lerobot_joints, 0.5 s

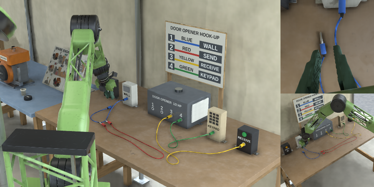R joints -5 49 88 -25 26 51, 1040 45 871, 35 -16 -92, -41 -91 0, 25. Torso joints 593. Base. Camera -1322 -486 1880, 92 14 -38, 14 -99 -2
{"j1.pos": -5.3, "j2.pos": 48.6, "j3.pos": 87.7, "j4.pos": -25.3, "j5.pos": 26.2, "j6.pos": 50.6, "grip.pos": 24, "t1.pos": 593.4, "forward.pos": 0.0, "left.pos": 0.0, "turn_left.pos": 0.0}

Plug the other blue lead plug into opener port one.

{"j1.pos": -6.3, "j2.pos": 47.7, "j3.pos": 89.7, "j4.pos": -23.8, "j5.pos": 24.8, "j6.pos": 47.1, "grip.pos": 24, "t1.pos": 593.4, "forward.pos": 0.0, "left.pos": 0.1, "turn_left.pos": 0.0}
